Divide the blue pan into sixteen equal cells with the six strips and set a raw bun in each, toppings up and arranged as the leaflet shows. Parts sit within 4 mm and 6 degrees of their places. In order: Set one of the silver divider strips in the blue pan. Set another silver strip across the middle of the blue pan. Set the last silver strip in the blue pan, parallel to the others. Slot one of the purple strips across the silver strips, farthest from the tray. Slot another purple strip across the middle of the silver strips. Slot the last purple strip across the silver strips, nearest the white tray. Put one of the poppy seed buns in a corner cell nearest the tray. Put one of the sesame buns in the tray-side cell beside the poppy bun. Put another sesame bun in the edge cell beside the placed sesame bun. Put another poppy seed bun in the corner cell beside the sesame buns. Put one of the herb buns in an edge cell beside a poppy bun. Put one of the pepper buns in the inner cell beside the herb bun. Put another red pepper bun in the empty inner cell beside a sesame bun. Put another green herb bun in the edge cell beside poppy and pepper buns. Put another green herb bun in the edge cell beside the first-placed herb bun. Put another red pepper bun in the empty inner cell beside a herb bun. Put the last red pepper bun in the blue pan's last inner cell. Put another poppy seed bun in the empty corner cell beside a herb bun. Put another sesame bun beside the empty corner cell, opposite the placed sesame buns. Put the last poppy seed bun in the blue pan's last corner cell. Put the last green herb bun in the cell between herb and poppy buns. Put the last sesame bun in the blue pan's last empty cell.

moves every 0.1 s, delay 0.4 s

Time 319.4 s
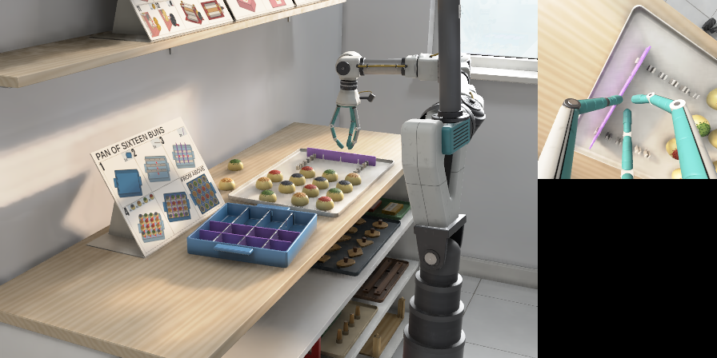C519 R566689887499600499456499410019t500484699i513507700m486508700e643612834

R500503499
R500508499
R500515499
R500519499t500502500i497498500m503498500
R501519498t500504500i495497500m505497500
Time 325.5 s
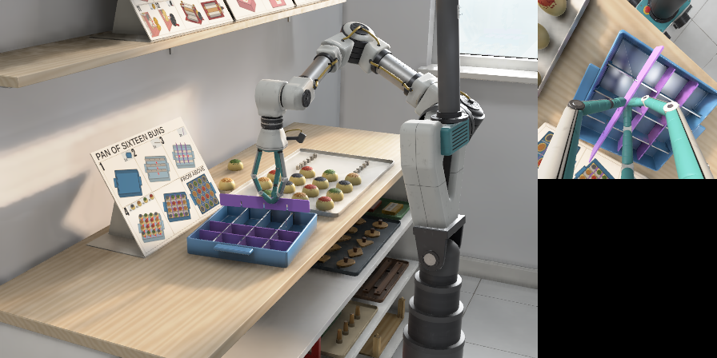C519 R499682731499600497467497406000t500492698i504503699m496503699e561585796

R496508500
R497508499500501501500
R499510499501500502500
R502512498501500503500e499502500
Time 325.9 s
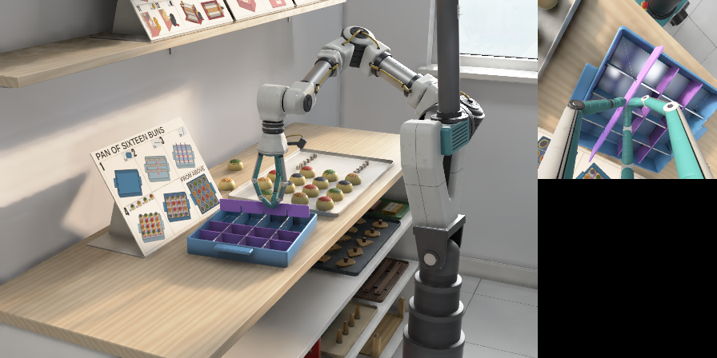C519 R499686731498600494467493406000t500492698i504503699m496503699e562589800

R502514498501500503500e500503502
R502516498501500503500e499503501
R502517498
R501515498
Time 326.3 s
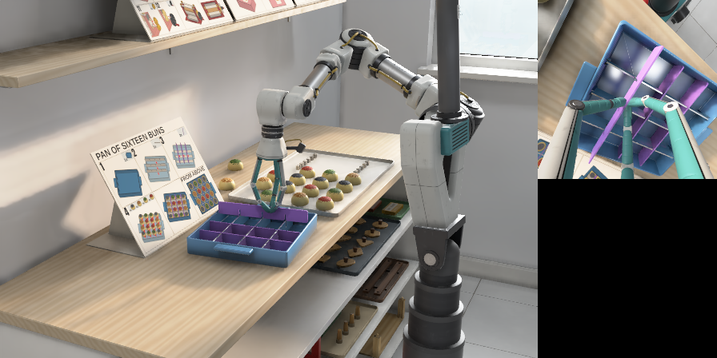C519 R498689732497600494467493406000t500492698i504503699m496503699e561590800

R501513498t500511496i485491493m514491493
R501508499t500504499i495497498m505497498
Rt500499500i501500500m499500500
R501501499t500499500i501501500m499501500
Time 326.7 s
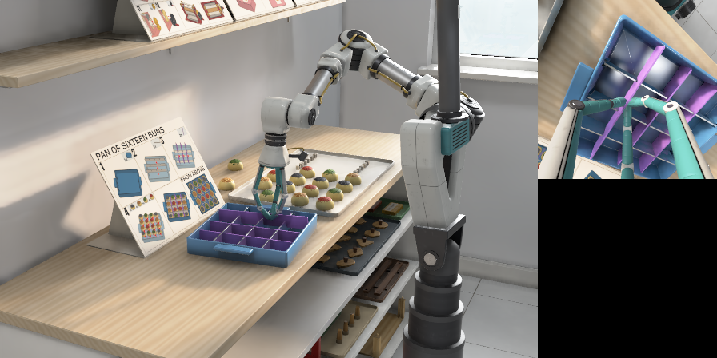C519 R499695731494600495467493406000t500492698i504503699m496503699e560591800

Rt500498500i502501500m499501500
Rt500498500m498501500
Rt500496500i503501500m497501500
Rt500498500
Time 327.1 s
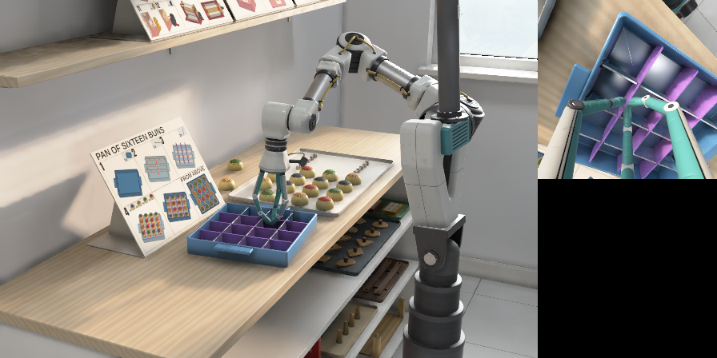C519 R499698731494600495467493406003t500490698i506504700m494504700e559593800

Rt500500499
Rt500501500i504502500m496502500
Rt500500501
Rt500499501
Rt500499501
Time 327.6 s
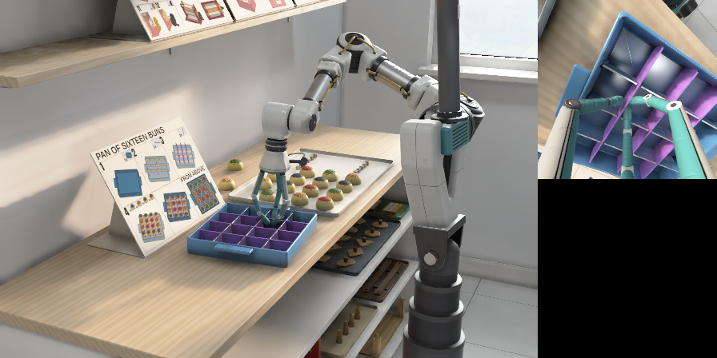C519 R499698731494600495467493406009t500486698i508505700m492505700e559593800

hold
hold
R500493498t500494500i505503500m495503500
R500486499t500489500i510506500m490505500
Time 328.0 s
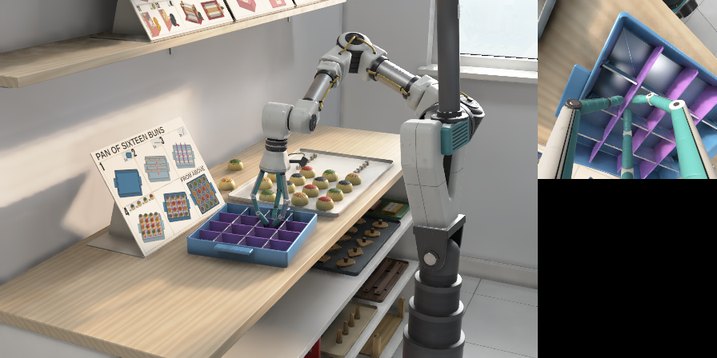C519 R499698731494600495467493406015t500487699i512507700m488507700e559593800

R501476504500501500500t500484500i514508500m486508500
R502471511500502500500t500485500i513507500m484508500
R504476527501504499500m490506500e522488515
R507485541501506499500i504502500m496502500e527493522
R509494555501508498500e531500528
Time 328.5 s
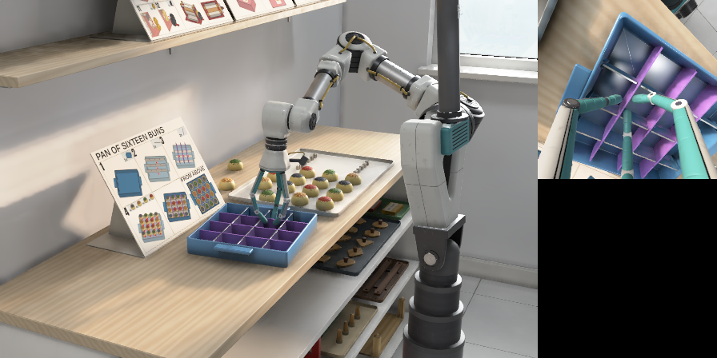C519 R499696731494600495467493406025t500480699i516510700m485509699e560592800

R510499563501509498500e535504532
R510501567501510498500e536506531
R510502568501510498500e536507529
R510502568501510498500e536508527
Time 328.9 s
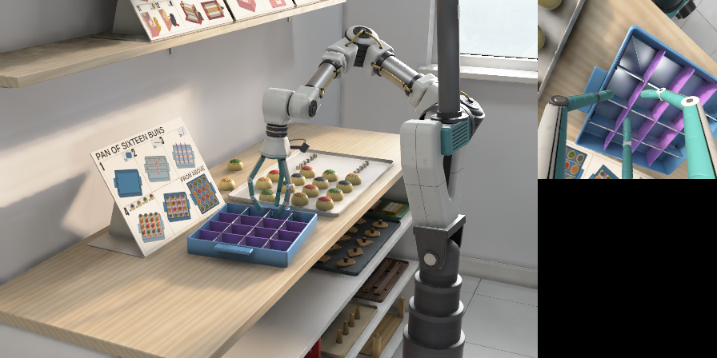C519 R500689737494600495465493407055t500466700i529517700m470517700e566589804

R510502568502509498500
R511502568502509498500
R510501568502510498500
R511502569502510498500e531509518
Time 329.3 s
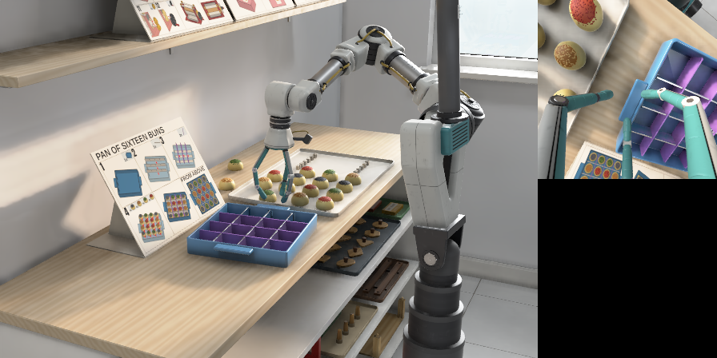C519 R503689760495600496454494411056t500465700i529517700m470517700e578590814

R510502568502510498500e527509515
R510501564502509498500e524507512
R509501557502508499500e519508510
R507500544502506499500
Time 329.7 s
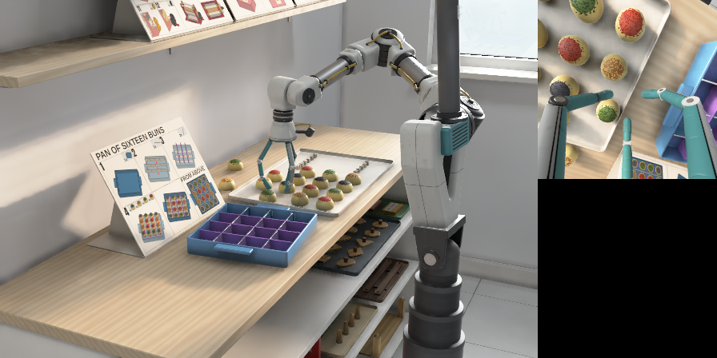C519 R507690783497600498445496417056t500465700i529517700m470517700e589593822

R505500530501504499500
R503499516501503499500
hold
hold
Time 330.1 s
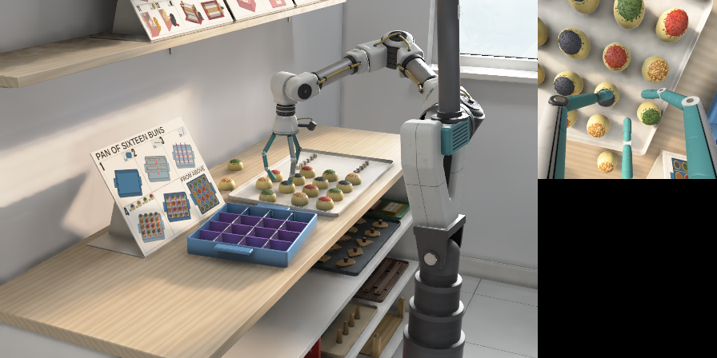C519 R510691804499600499436499423056t500465700i529517700m470517700e597596827

hold
hold
R500502498
R500505499
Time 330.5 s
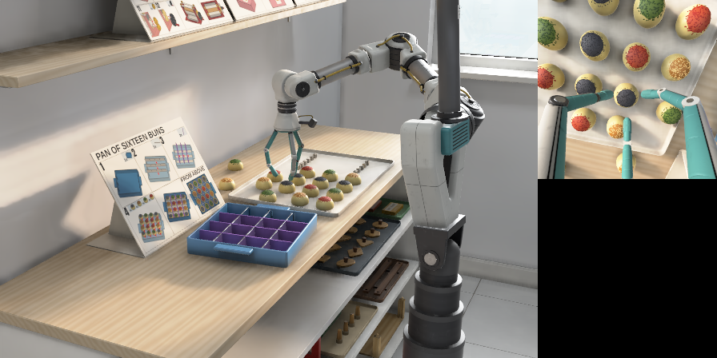C519 R511691813500600500433500426056t500465700i529517700m470517700e600597828

R499510499
R499514499
R499517499
R500517499t500503500i498499500m502499500
R501514499t500504499i495497499m505497499
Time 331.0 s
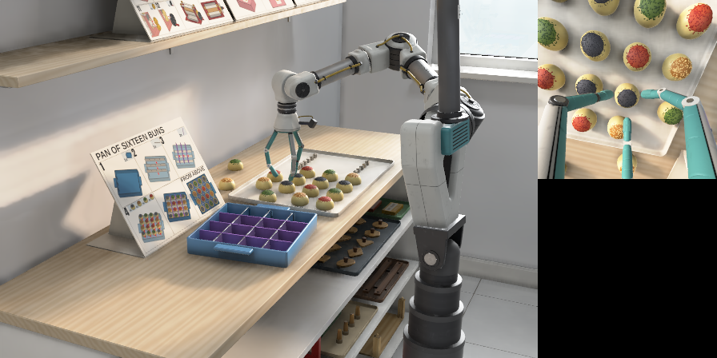C519 R511692813500600500433500426056t500465700i529517700m470517700e599597828

R501510499t500502500i498499500m502499500
R500505499
R500502498
hold
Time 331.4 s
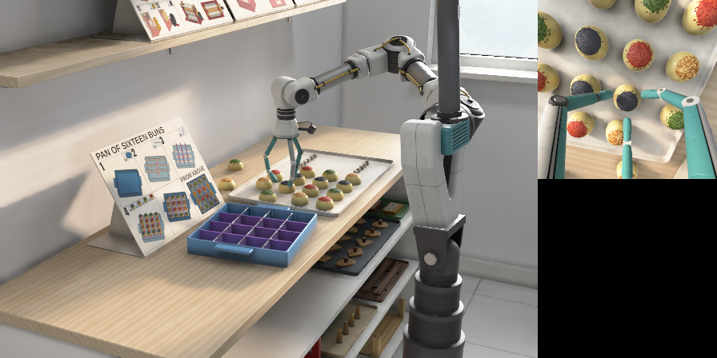C519 R511697813500600500433500426055t500466700i529517700m471517700e598600828

Rt500503500i497499500m503499500
Rt500505500i495497500m504498500
R500499499t500505500m504497500
Rt500501500i499499500m501499500
